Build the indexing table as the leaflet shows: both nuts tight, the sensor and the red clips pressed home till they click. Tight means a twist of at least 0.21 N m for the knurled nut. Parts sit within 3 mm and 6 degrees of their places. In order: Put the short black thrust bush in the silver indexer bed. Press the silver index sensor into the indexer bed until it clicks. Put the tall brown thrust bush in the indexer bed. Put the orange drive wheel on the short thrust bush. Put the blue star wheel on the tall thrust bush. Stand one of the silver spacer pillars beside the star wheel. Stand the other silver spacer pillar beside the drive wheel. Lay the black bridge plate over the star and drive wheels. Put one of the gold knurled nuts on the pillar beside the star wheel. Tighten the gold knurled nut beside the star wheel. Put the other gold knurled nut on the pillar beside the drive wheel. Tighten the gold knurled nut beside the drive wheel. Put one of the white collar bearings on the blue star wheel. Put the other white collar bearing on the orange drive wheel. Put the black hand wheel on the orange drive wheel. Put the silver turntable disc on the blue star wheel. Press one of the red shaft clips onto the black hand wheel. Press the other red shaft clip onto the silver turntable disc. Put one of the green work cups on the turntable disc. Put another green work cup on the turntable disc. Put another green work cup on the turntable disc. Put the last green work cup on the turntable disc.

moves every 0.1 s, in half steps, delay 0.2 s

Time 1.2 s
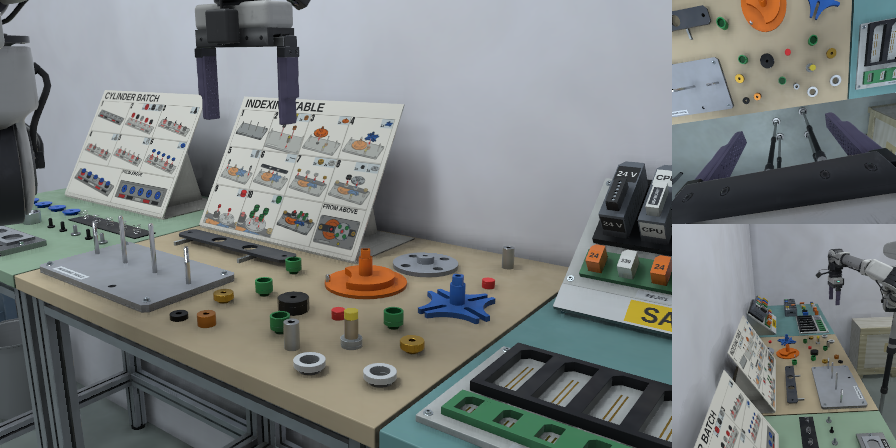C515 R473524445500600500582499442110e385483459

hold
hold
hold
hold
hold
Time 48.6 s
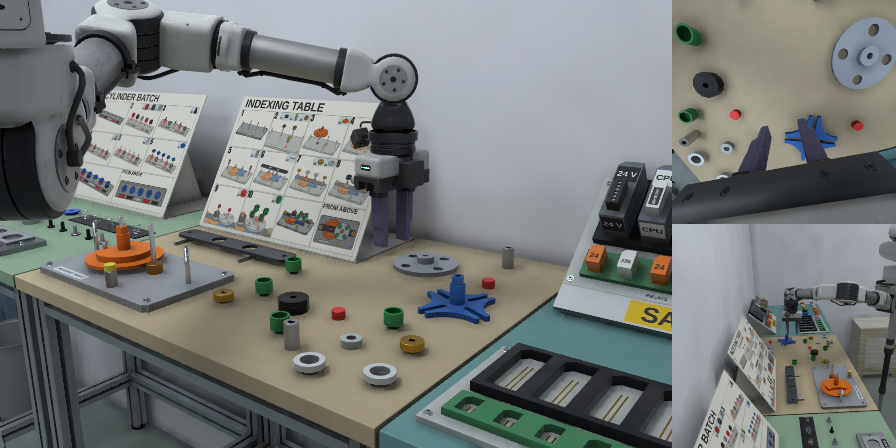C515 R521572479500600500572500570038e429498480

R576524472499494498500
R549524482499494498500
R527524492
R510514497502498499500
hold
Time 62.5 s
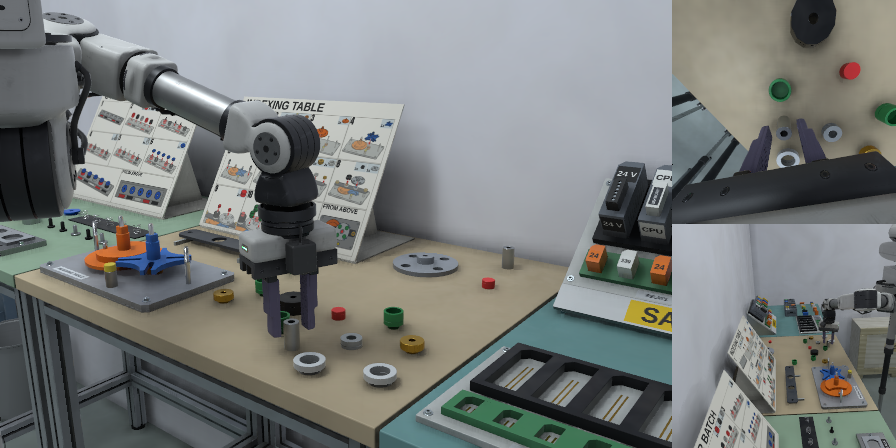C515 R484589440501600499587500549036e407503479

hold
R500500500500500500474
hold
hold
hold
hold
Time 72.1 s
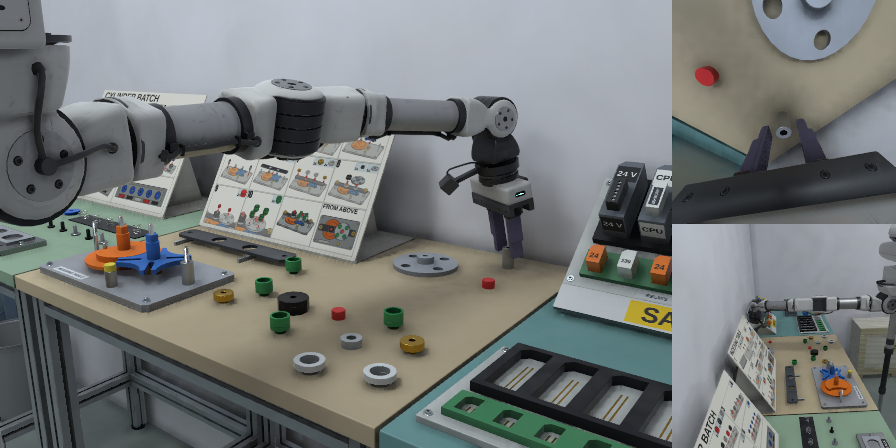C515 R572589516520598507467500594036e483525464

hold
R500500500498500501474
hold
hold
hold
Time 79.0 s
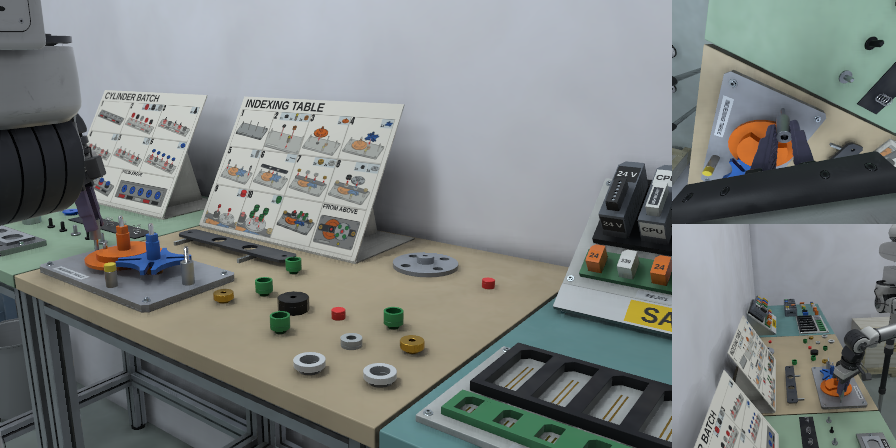C515 R391581535521598500500499600018e354516448

R500518500500500500511
R500510500
hold
R500500500
hold
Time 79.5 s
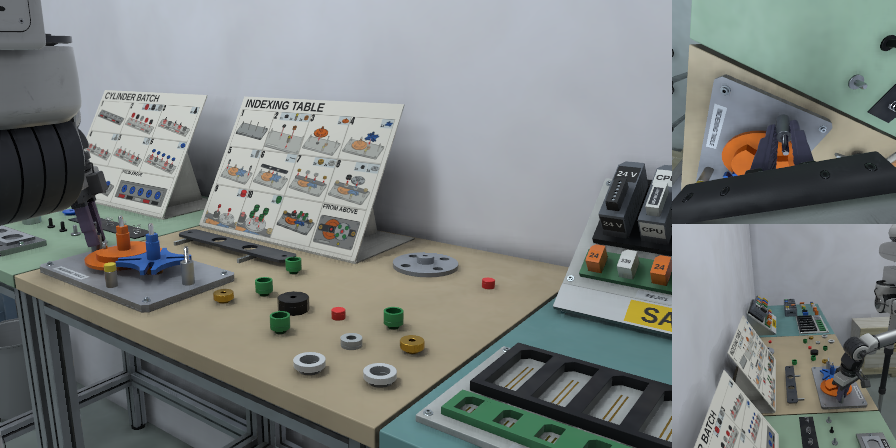C515 R391587535521598500500500600018e354519448

hold
R500496500
R500484500
R500466500
R505440502501506502500
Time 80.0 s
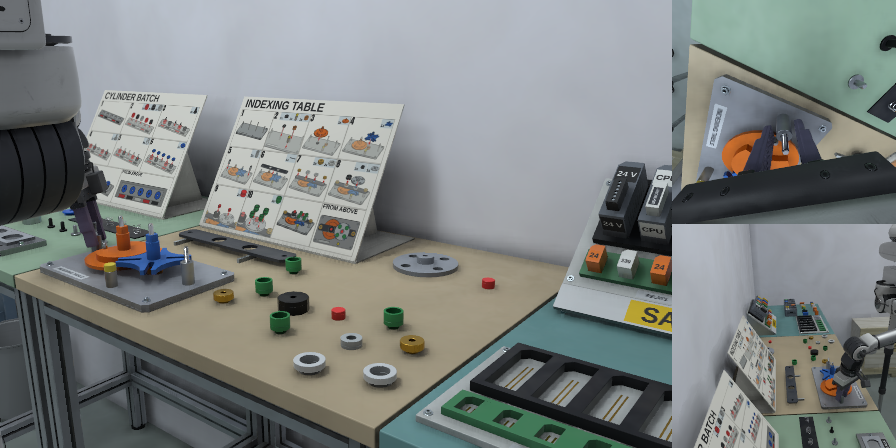C515 R391586535521598500500500600029e354519448

R517426502502512504531
R550444509501520506500
R582476516499524507500
R603502521500528509500
R603514521500528509500
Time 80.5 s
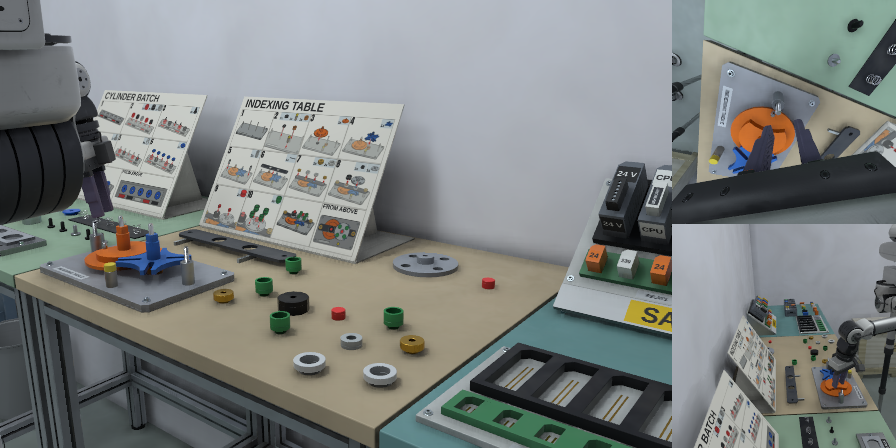C515 R397573536518598499510499599030e356512450

R602518519502528508500
R600520520502528508500
R603522521504528507500
R603524521504528507500
R600526520504528507500
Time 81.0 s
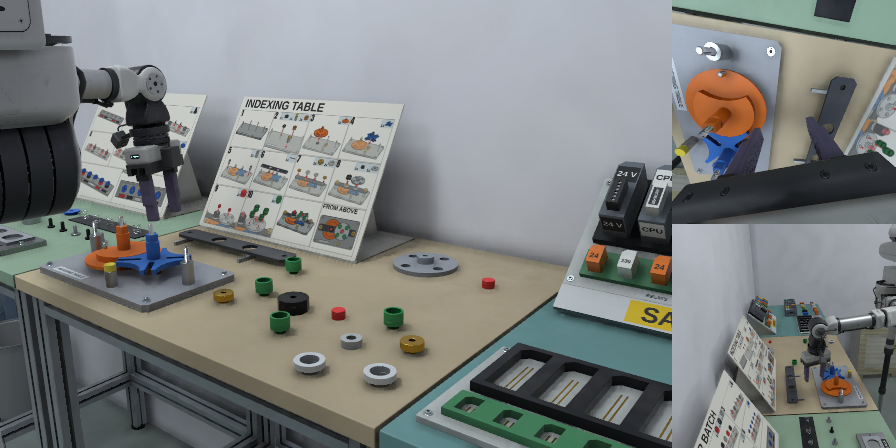C515 R423577541510599497535500594060e370512464

R593528520504526507500
R579530516504528507500
R562532514506526506500
R540528510505522504500
R519524506504514503500
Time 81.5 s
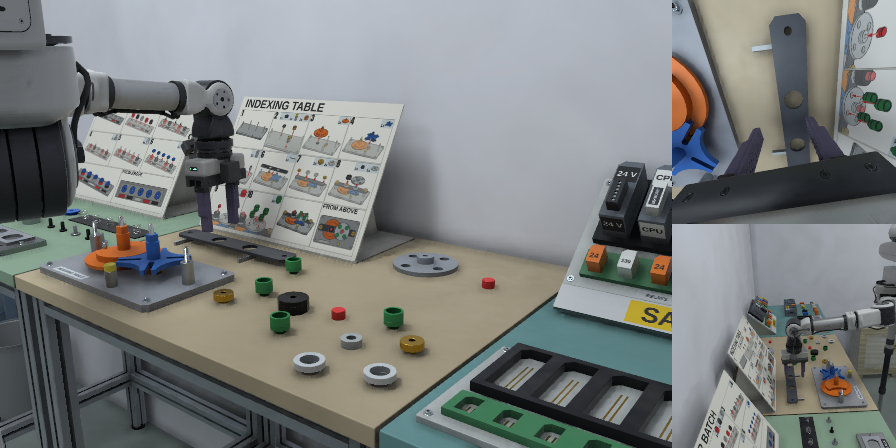C515 R447584546503600498557500582060e388515475

R505514502
R500504500501502502500
R500500500
hold
R500502500
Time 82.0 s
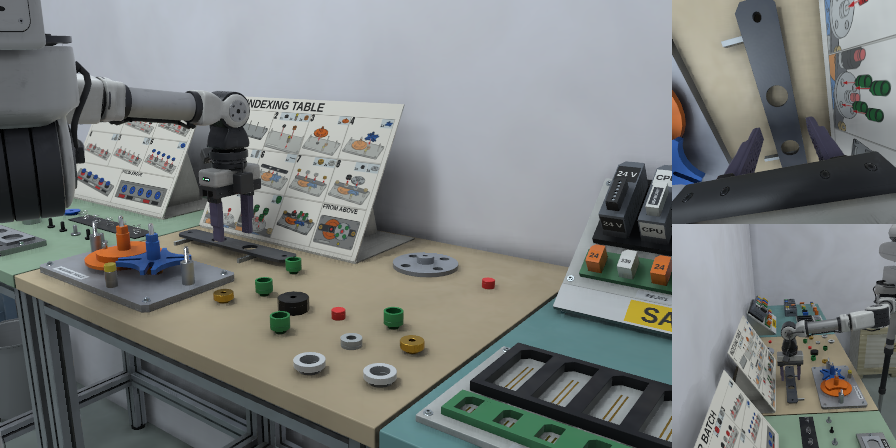C515 R450588547500600500564499577060e392517478

R500512500
R500524500
R501528502
R500524500
R500514500
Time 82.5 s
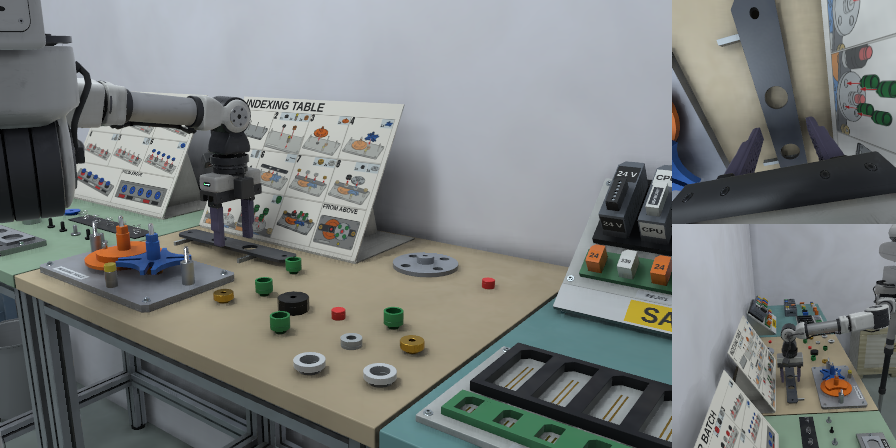C515 R451591547500600500564499577060e393518478

hold
hold
R500500500500502500474
hold
hold
hold
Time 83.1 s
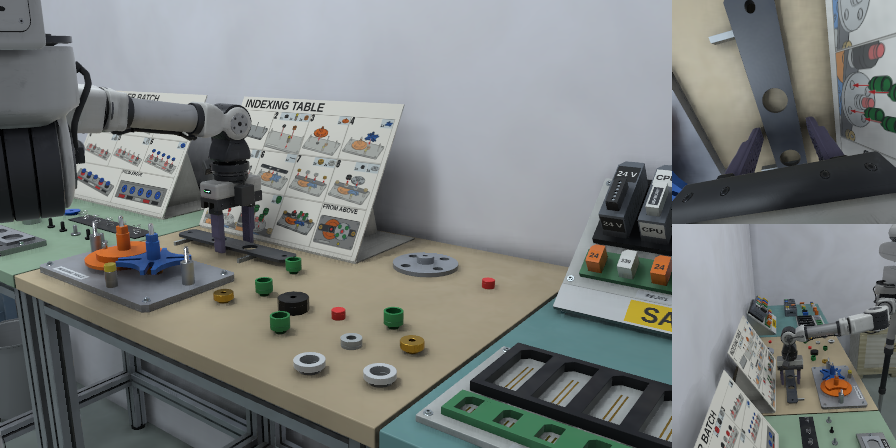C515 R451593547500600500564499577060e393520478

hold
hold
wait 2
R497484499
R491468496
R468450488
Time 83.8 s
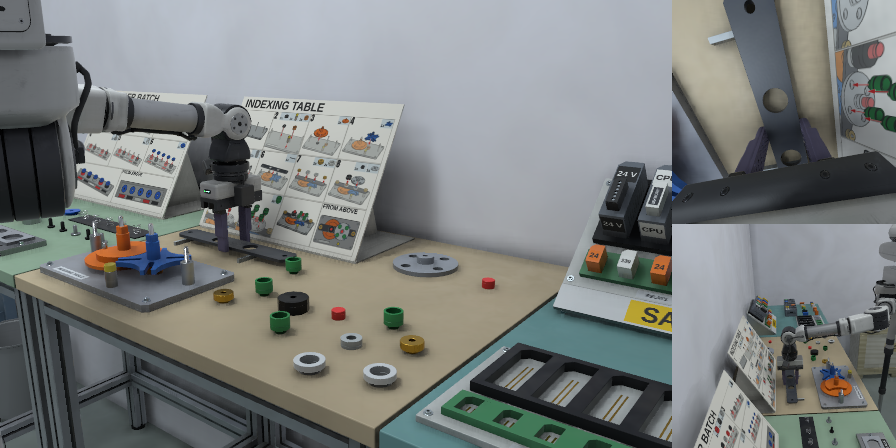C515 R451593547500600500564499577043e393520478

R445444478
R426444472
R417450466
R418454454
R424452444
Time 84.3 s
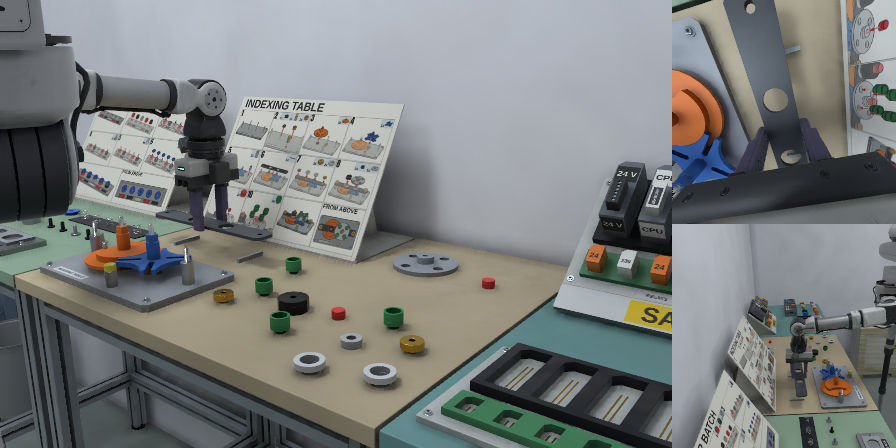C515 R438581542500600501564499577043e384513473

R434454434
R442456424
R452462417
R459470417
R472500436e459486447
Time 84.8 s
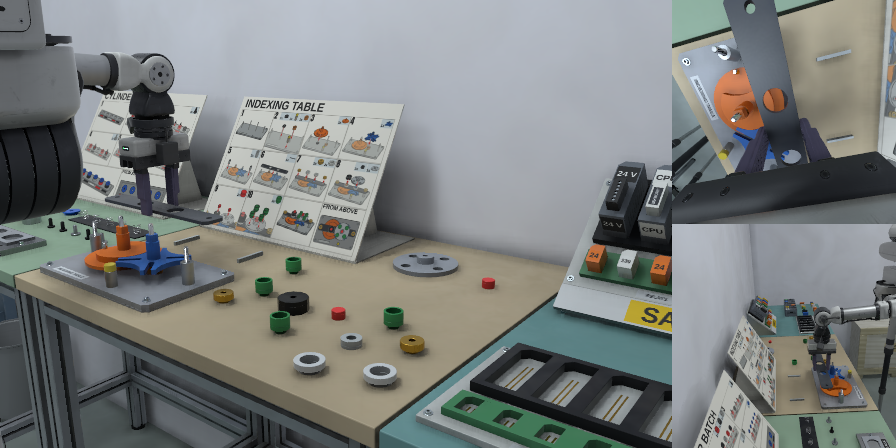C515 R421570526500600501564499577043e365505458

R482526460e476498470
R492536482
R497528495
R501516497
hold
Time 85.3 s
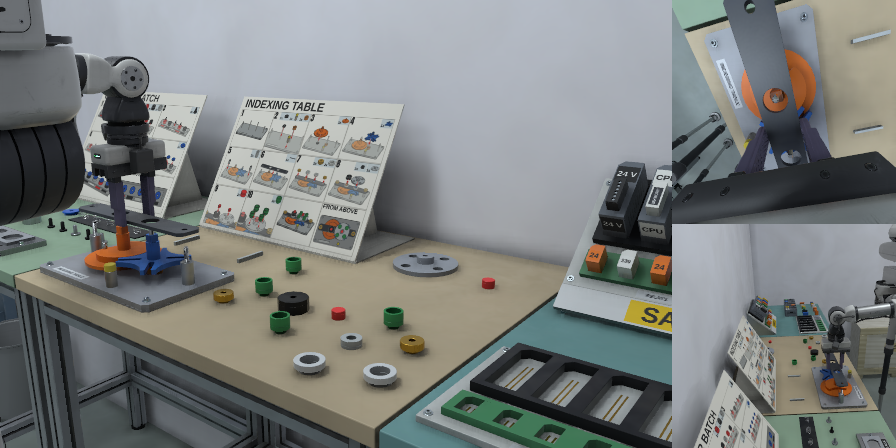C515 R415573514500600500564499577043e356502447

hold
hold
R499500503
R499504503
R500508500
R500510500
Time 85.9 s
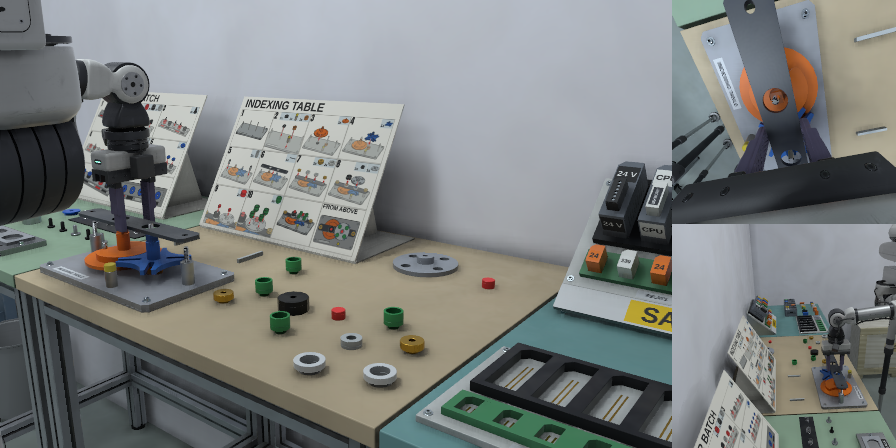C515 R415574514500600500564499577043e356503447

R500512500
R500512500
R500512500
R500510500
R500510500
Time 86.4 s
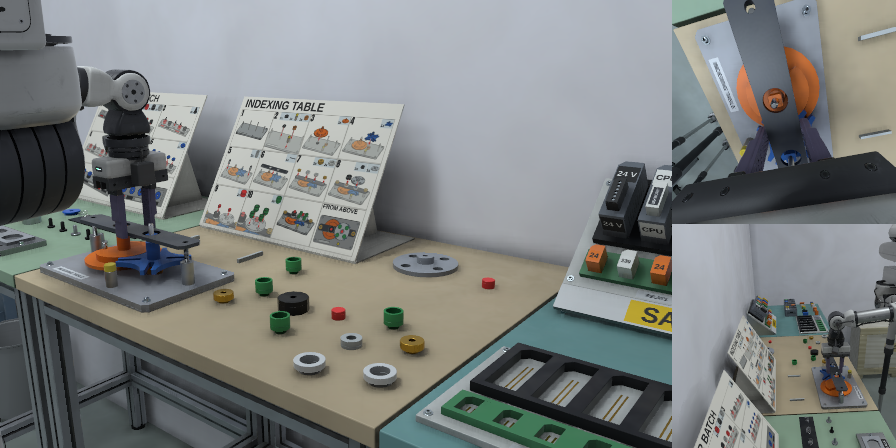C515 R415577514500600500564499577043e356505447

R500510500
R500510500
R500510500
R500510500
R500512500
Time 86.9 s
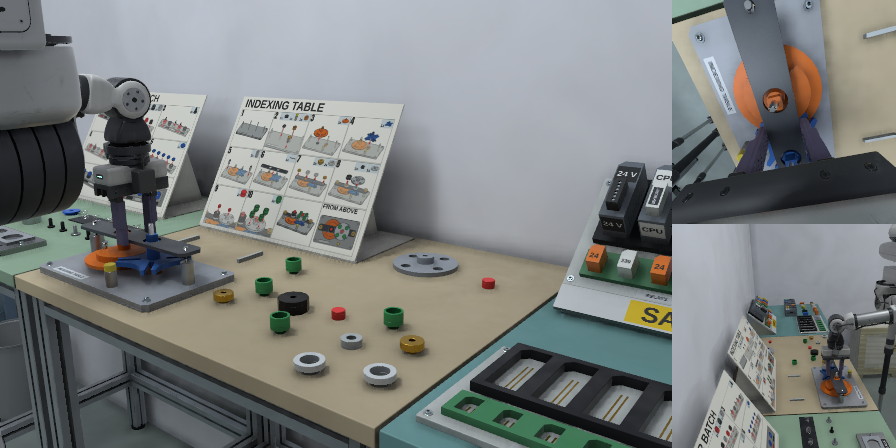C515 R415580514500600500564499577043e356506448

R500512500
R499512498
R499508498
hold
hold
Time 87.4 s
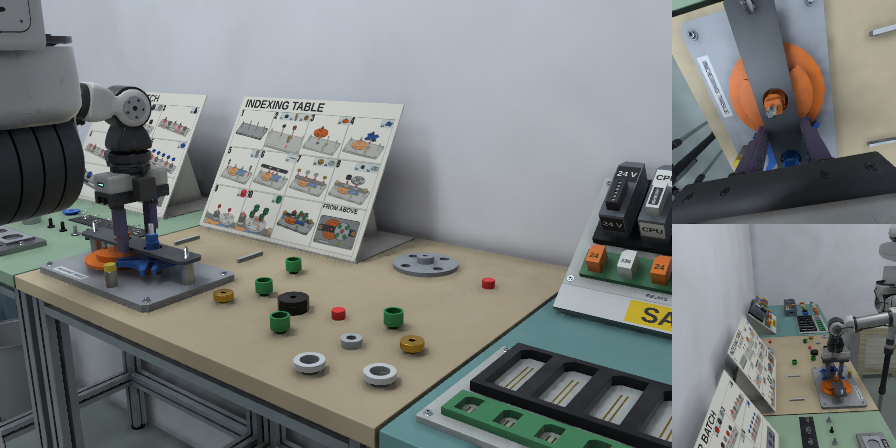C515 R415583514501600500564499577043e356508448

R500502500500500500510
hold
hold
hold
R500490500
R500470500
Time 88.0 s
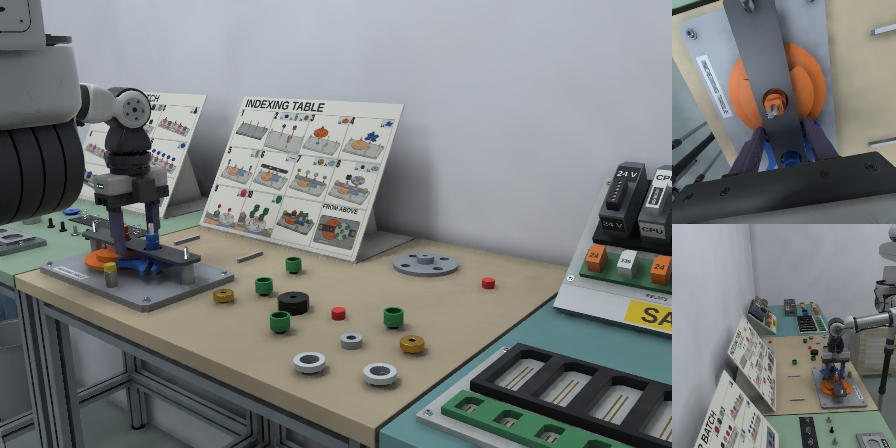C515 R415584514501600500564499577053e355508448

R504442498
R509418495500498500500
R530420479500498500493
R561450457500496500500
R587484438
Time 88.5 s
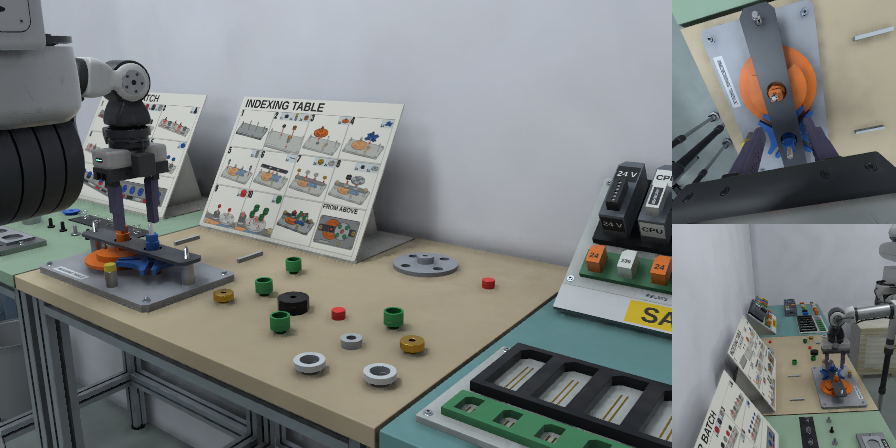C515 R416571514500600501564499577053e356503447

R598504433500496500500
R597512431
R597516431500496500500
R595516432e536510544
R597516431499496498500e537528550
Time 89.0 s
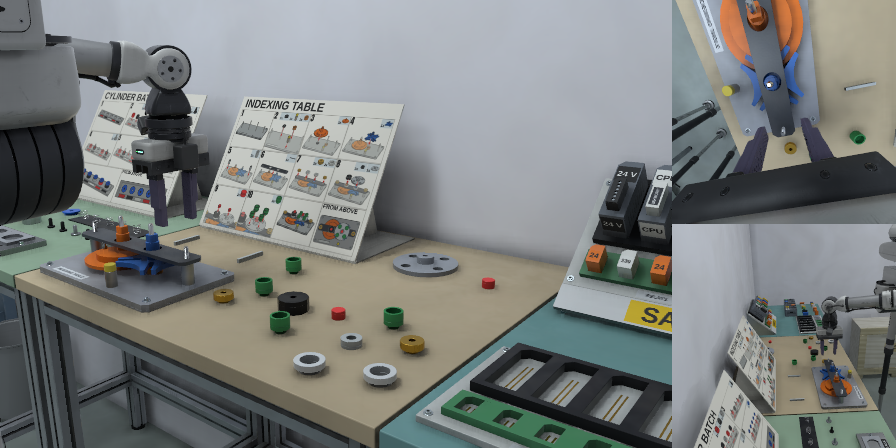C515 R436568499500600501562499579046e361496450

R597516431499496498500e548524554
R597516431499496498500
R598514433500496500500
R598516433
R597516431499496498500
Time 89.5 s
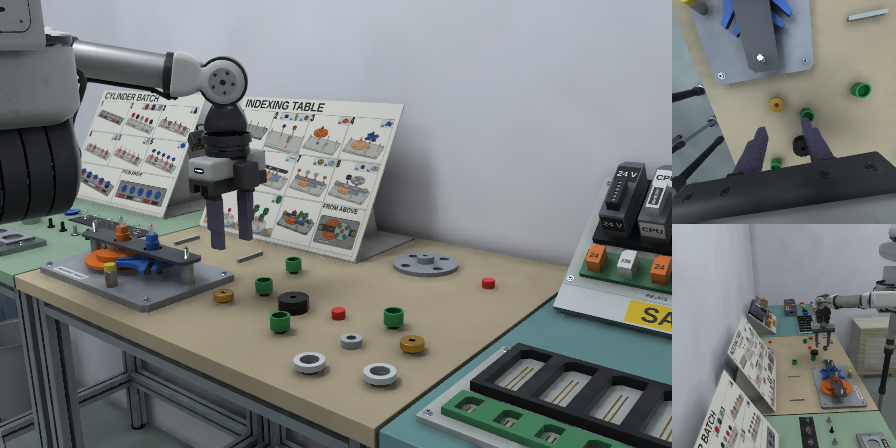C515 R463572479500600500558499581046e373499462

R595516432
R597514431499496498500
R597514431
R597516431500496500500
R597516431
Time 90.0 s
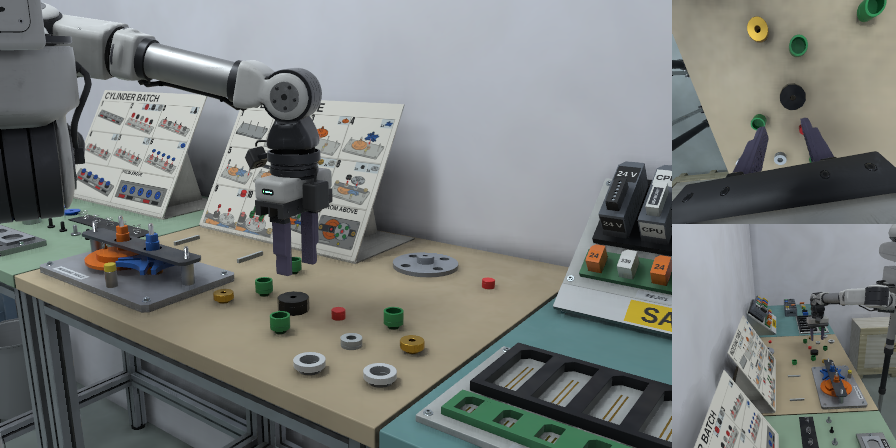C515 R487576462500600500556500583046e397498475

R597516431499496498500
R595520432
R587524438499496498500
R574528448
R554528461501496497500
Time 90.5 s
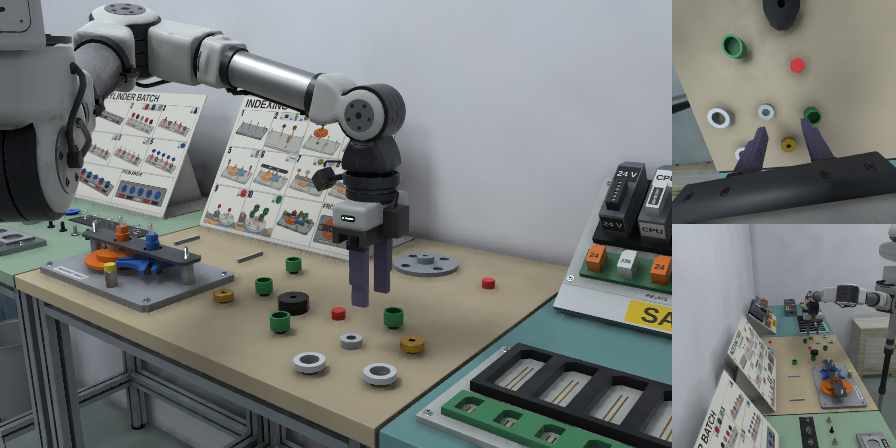C515 R509580446500600499553500585046e428500481

R532528475
R515520490
R505510497500500500500
hold
hold
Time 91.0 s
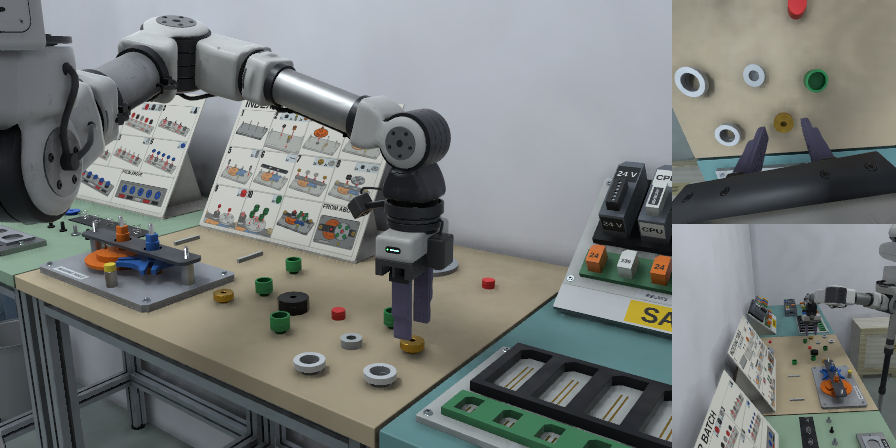C515 R521587437501600499551500586046e445504480

hold
R498508501
R499516498
R499522498
R499524498
R500522500
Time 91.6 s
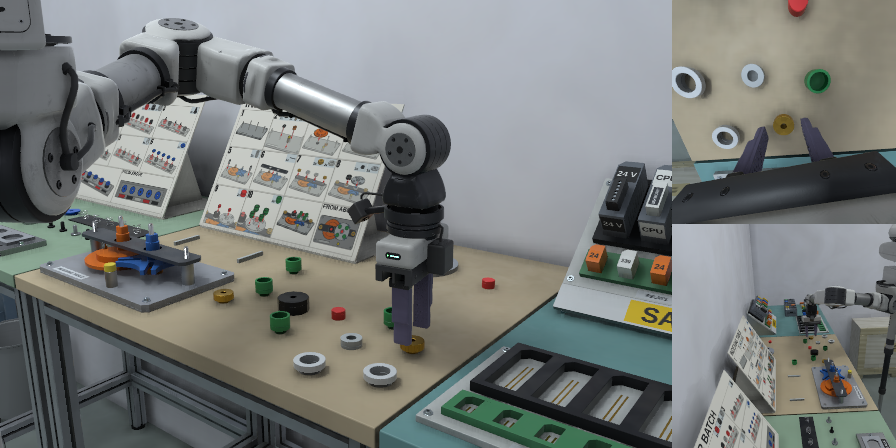C515 R521589437501600499551500586046e445505480

R500516500
hold
R500502500
hold
R500500500500500500474
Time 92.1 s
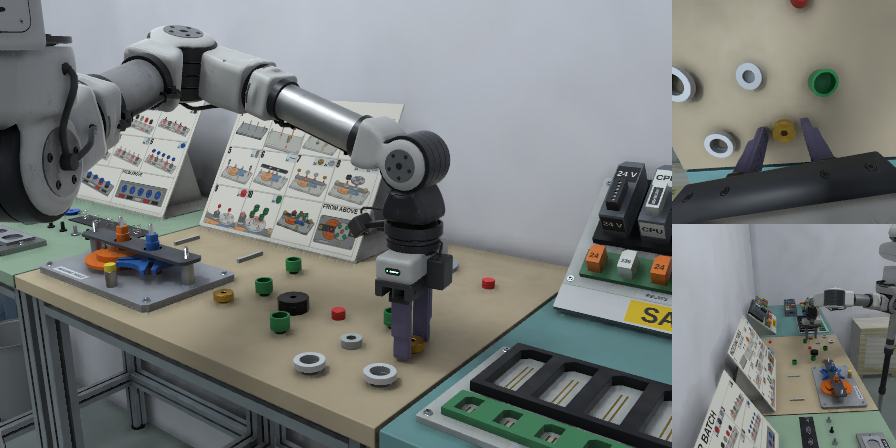C515 R521593437501600499551500586046e446507480

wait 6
R500500500500500500492
hold
hold
R496484505500488500500
R487468509500474500500
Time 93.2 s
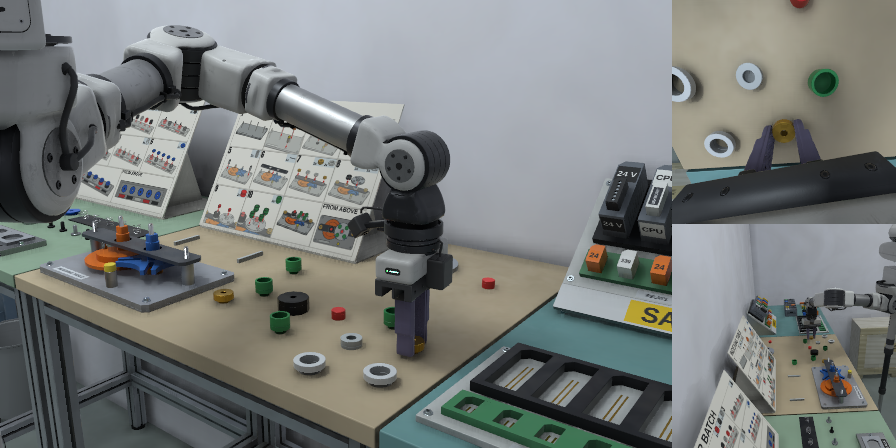C515 R521593437501600499551500586028e446507480

R462458526500458500500
R438458541500448500500
R419464556500442500500
R412470560500442500500
R408478562500440500500e376494495
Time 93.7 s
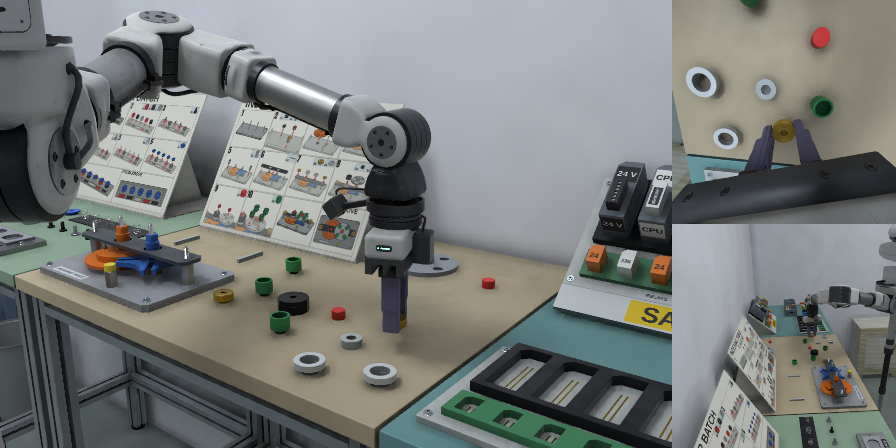C515 R514586441501600500527500596028e436501480

R408478562498440501500e379514491
R409480564498440501500e385508481
R409480564501442502500e390490469
R408480562501442502500e395480459
R407480563500442500500e399486453
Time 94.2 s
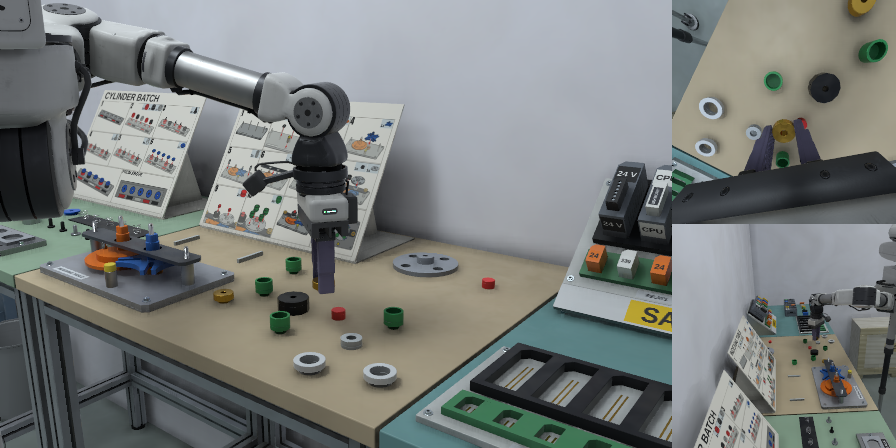C515 R494580456501600499480501598028e405499478

R407480563500440500500e400514455
R408478562500440500500e408520453
R408480562498442501500e419508449
R408480562499442503500e432492446
R408482562501442502500e441488446
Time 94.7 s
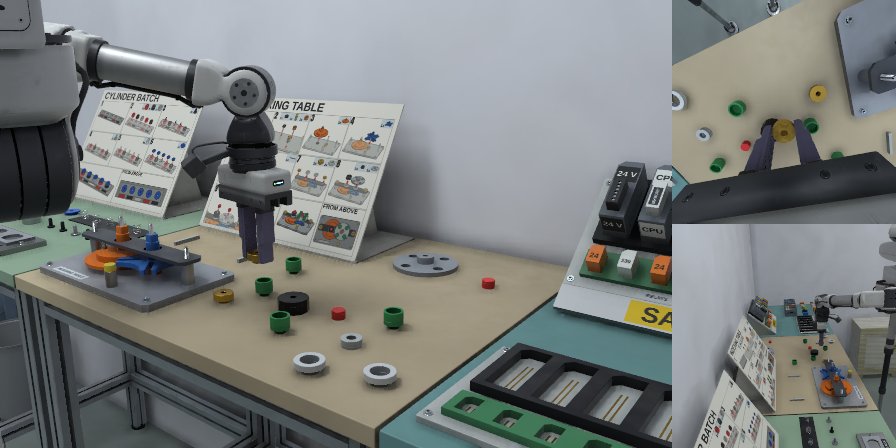C515 R468574473502600500429501571028e379499467

R412486560501440502500
R422496554500440500500
R437504544500444500500
R459512529500456500500
R476516515501468502500
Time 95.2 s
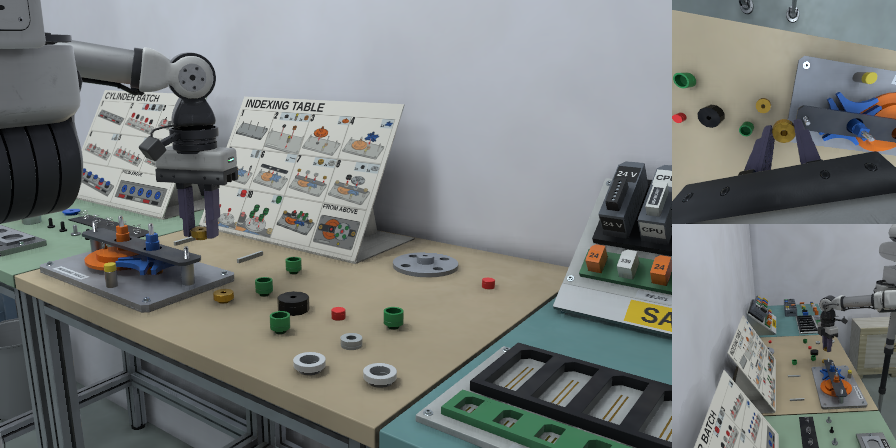C515 R446571489501600500403501525028e364497454

R491512505
R496506502
R500500500500500500500
hold
hold
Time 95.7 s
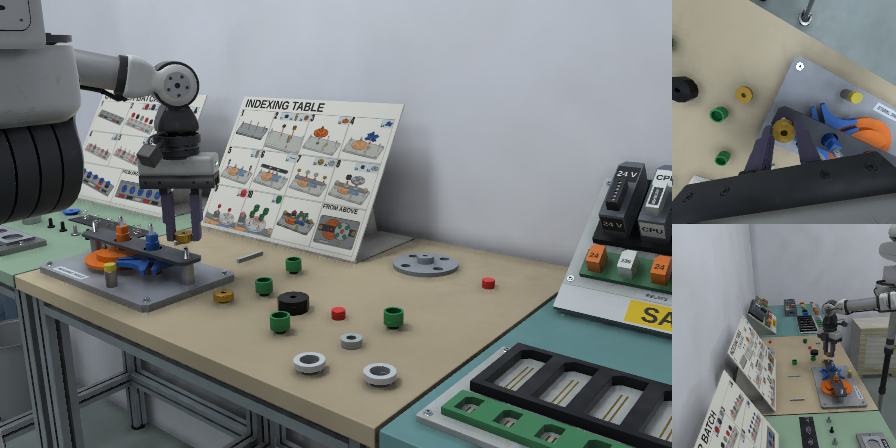C515 R440574493501600500400501502028e362497451

R501504502502500499500
R501508502
R500510500502500499500
R500510500
R500512500
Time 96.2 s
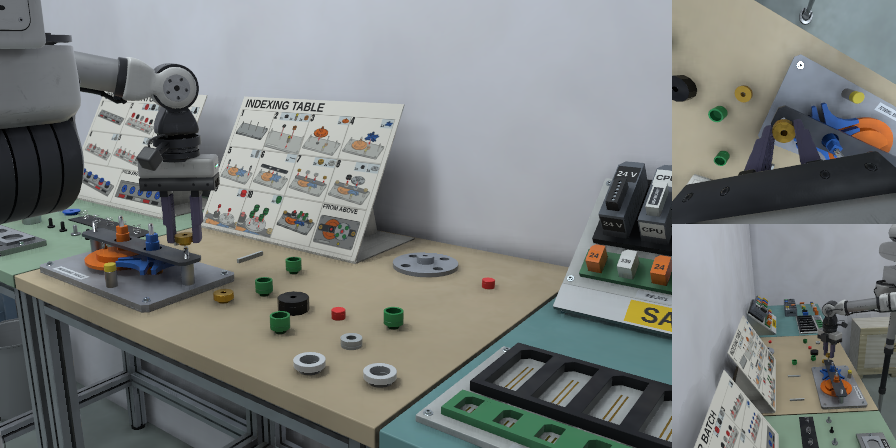C515 R440575493501600501400501501028e362497451

R500512500
R500510500
R500510500
R500510500
R500510500
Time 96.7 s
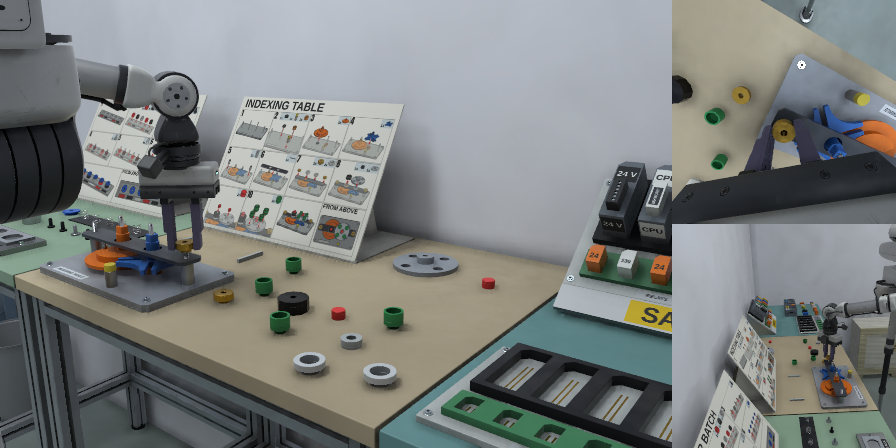C515 R440577493501600501400501501028e361499452

R500506500
hold
hold
R500502500500546500504
R500500500500592500500
R498500501500614500500
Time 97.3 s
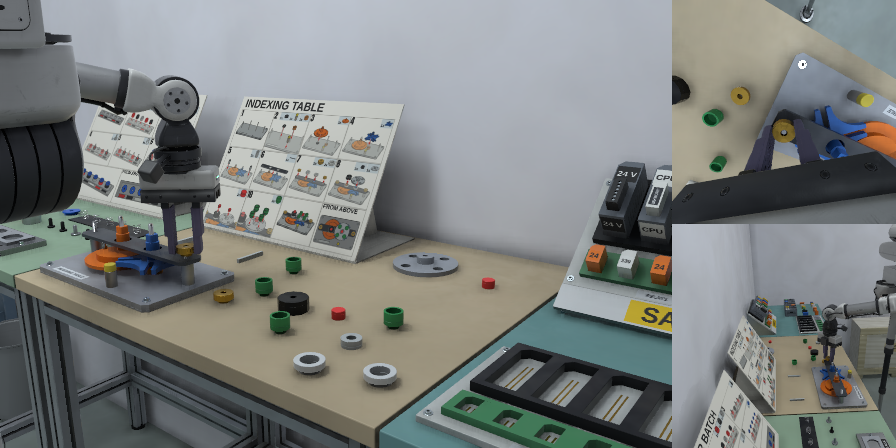C515 R440579493501600501400501502028e361500452

R498500501500616500500
R498500501500616500500
R498500501500616500500
R498500501501616502500
R499500503501616502500
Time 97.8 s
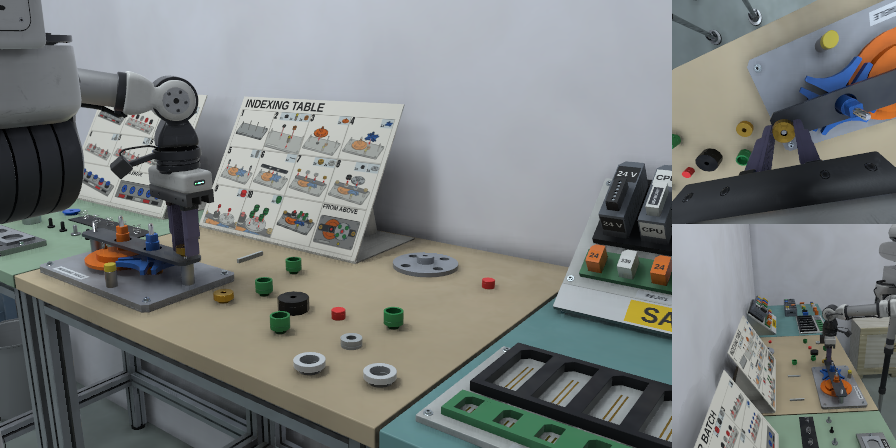C515 R441579493502600500440501580027e360505452

R499500503501616502500
R499500503501618502500e497524504
R501500502500618500500
R501500502500616500500
R501500502501616502500
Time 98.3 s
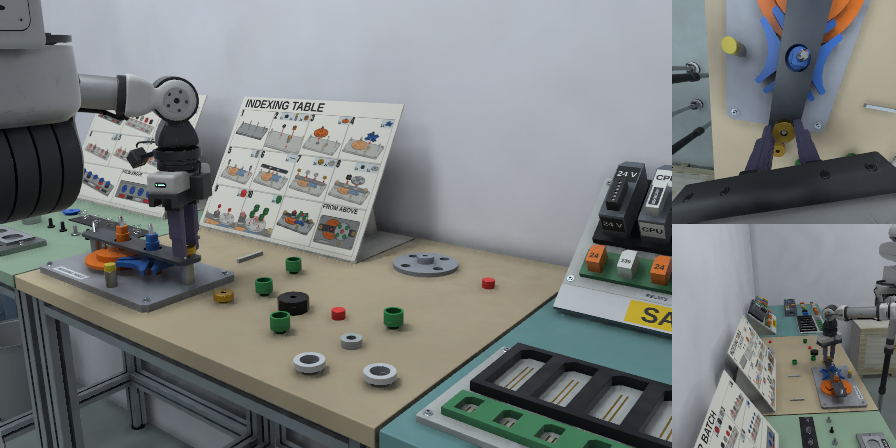C515 R441579493502600500538500593027e359510453

R501500502500616500500
R501500502500618500500
R501500502502618499500
R501500502502616499500
R501500502500616500511
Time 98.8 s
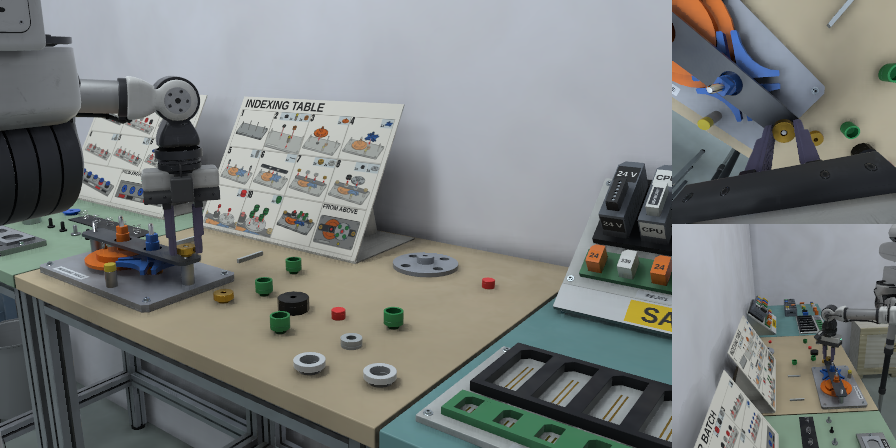C515 R441579493501600499599499516027e359514454

R501500502500616500500
R501500502502610499500
R501500502502572499500
hold
R502500499500506500500
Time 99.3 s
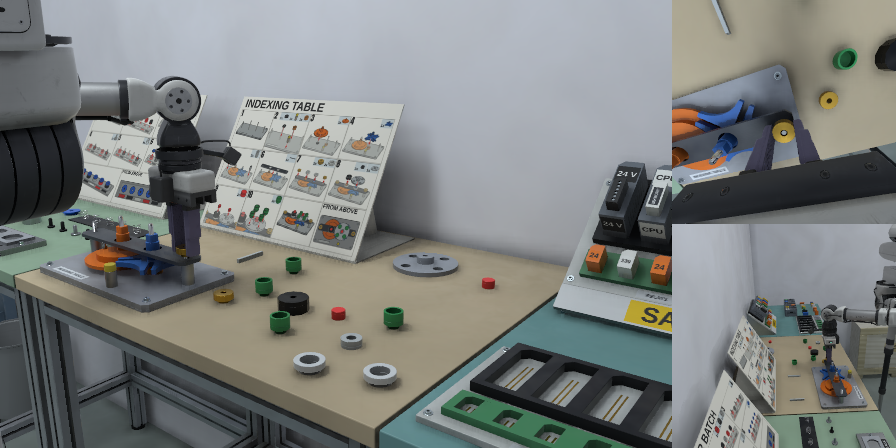C515 R441579493501600500566499425027e359517454

hold
hold
hold
R500500500500452500500
R500500500500406500500
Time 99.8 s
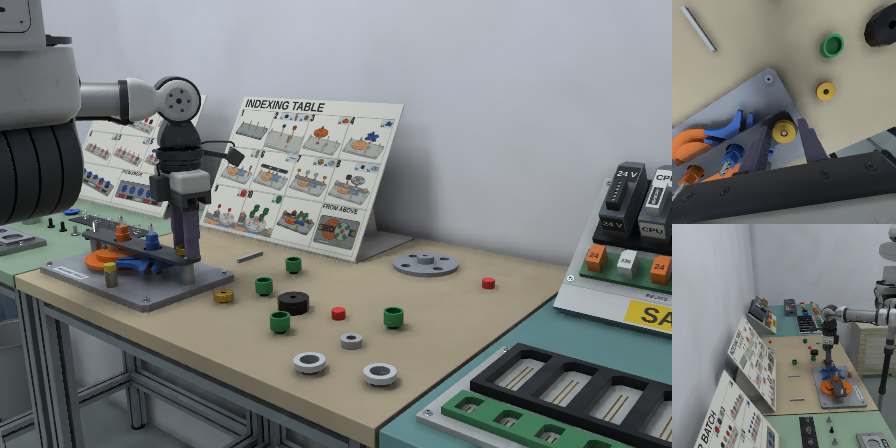C515 R441579493501600500555500416038e359517454

R498500501500384500500
R498500501500382500500
R500500500500382500500
R499500498500382500500e499494498
R499500498500382500500
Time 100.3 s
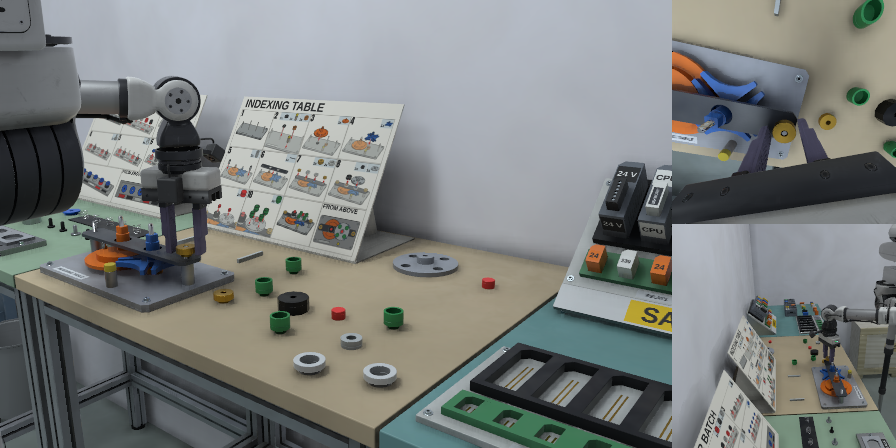C515 R441579493501600500599499484038e359515454

R500500500500382500500
R500502500500382500500
R501500502502382499500
R500500500502382499500
R500500500499382498500
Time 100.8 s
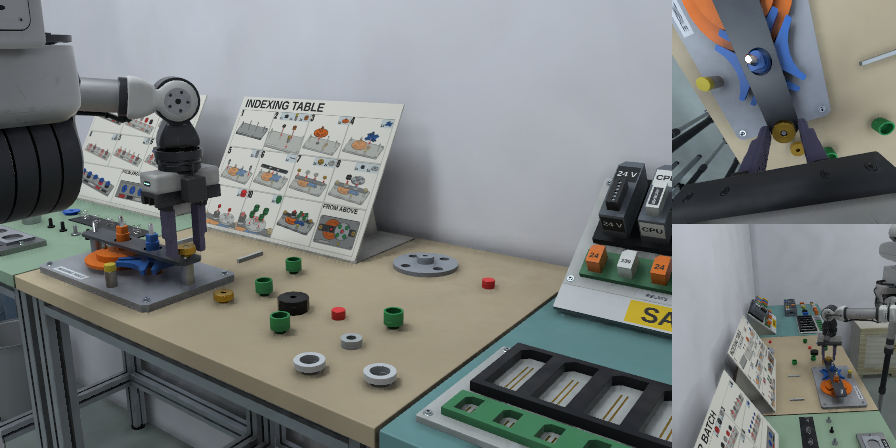C515 R440579493501600500563500577038e359512454

R500500500499380498500
R500500500500380500500
R500500500500382500500
R500500500500382500500
R500500500500382500500
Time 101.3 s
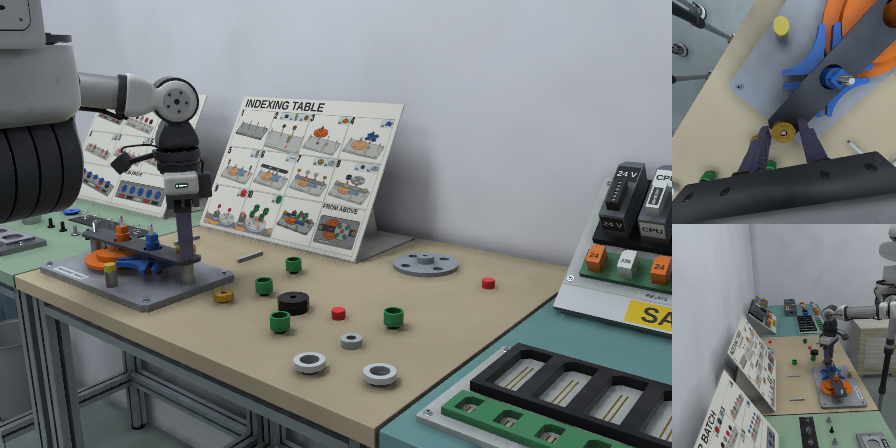C515 R440579493502600500465500594038e360507453

R500500500500382500500
R500500500500382500500e506482499
R500500500500382500500
R500500500500382500500
R500500500502382499500
